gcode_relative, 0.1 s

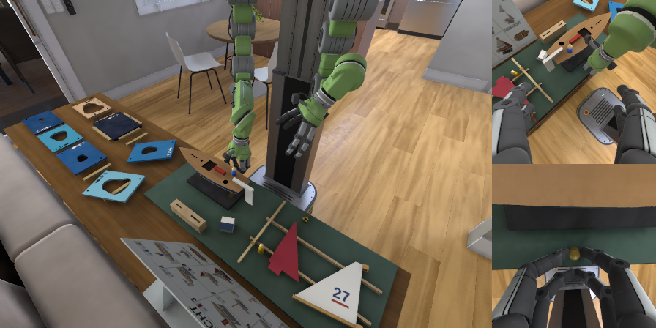R 372 -5 751, 13 -4 -99, -1 -100 4, 13, tips 18 -13 146, 18 15 147, -18 6 145, -18 -5 145. L 321 179 984, 37 -41 -83, -71 -70 4, 126, tips 18 74 147, 18 -74 147, -18 -74 147, -18 74 147. Base. Camera 878 447 1452, -56 -45 -70, -62 79 -1

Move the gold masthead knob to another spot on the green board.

T1 G91 G1 X0.2 Y0.1 Z-1.0 A0.0 B0.0 C0.0 S0.3
T1 M100 (thumb) 0.0 -7.0 3.0
T1 M100 (index) 0.0 10.0 4.8
T1 M100 (middle) 0.0 7.9 4.5
T1 M100 (ring) 0.0 -8.2 5.3
T2 G91 G1 X2.5 Y1.1 Z-1.3 A0.0 B0.0 C0.0 S123.8
T2 M100 (thumb) 0.0 -6.0 0.0
T2 M100 (index) 0.0 6.0 0.0
T2 M100 (middle) 0.0 6.0 0.0
T2 M100 (ring) 0.0 -6.0 0.0
